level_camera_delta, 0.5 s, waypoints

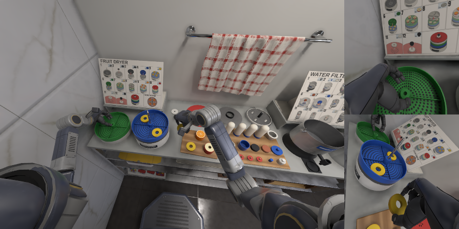R 55 534 357, 5 100 5, -63 -1 78, 33, tips 15 13 124, 15 78 126, 6 44 66, -10 42 58, -22 41 53. L -392 596 444, 39 91 16, 37 0 -93, 44, tips 15 -17 124, 23 -76 125, 6 -76 125, -10 -40 67, -21 -39 60. Base. Head 5 50. Camera 1500, 0 77 64, 100 0 0

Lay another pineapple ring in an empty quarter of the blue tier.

R403487567500500500486t500504500i500495500m500500502r500499502l501500501 L500500500500500500501t500500500i500501500m500500500r500500499l500500500 E501499
